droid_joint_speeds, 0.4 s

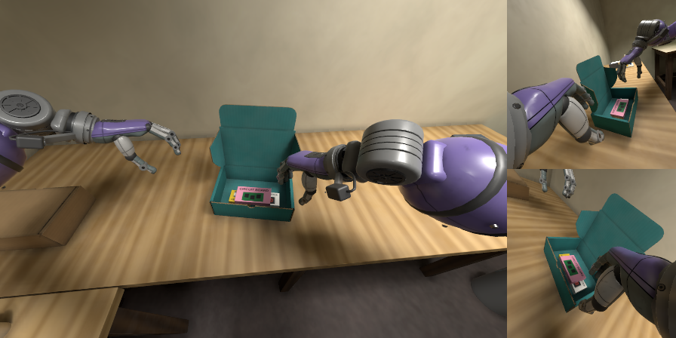R joints 80 57 -57 137 56 -71 42, 418 -97 137, 1 9 -100, 84 54 6, 57, tips 15 11 124, 21 83 126, 4 83 125, -13 84 122. L joints 73 71 -44 100 127 -60 -37, 471 222 191, -8 -46 -88, -58 75 -34, 57, tips 15 -11 124, 21 -83 125, 4 -83 125, -12 -84 121. Torso joints 441. Base. Head 0 46. Camera 163 0 475, 69 0 -72, 0 -100 0

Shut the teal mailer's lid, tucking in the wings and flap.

[-0.34, 0.86, 0.32, -0.35, 1.55, 1.21, -1.41, 0.41, 0.000, 0.000, 0.000, 0.000, 0.000, 0.000, 0.000, 0.000, 0.000, 0.000, 0.000, 0.000, 0.08, -0.27, 0.03, -0.25, 0.09, 0.06, 0.17, 0.40, 0.000, 0.000, 0.000, 0.000, 0.000, 0.000, 0.000, 0.000, 0.000, 0.000, 0.000, 0.000, 0.000, 0.000, 0.000, 0.000, 0.00, 0.00]
